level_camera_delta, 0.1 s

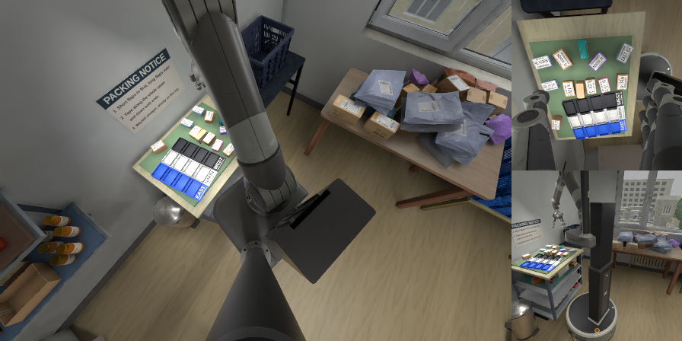R -218 643 645, 1 100 -1, 76 -1 -65, 152, tips 0 -92 176, 30 90 178, 0 90 178, -30 90 178. Base. Camera 983, 0 93 36, 100 0 0

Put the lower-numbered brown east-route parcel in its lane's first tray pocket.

R451499514501484501500
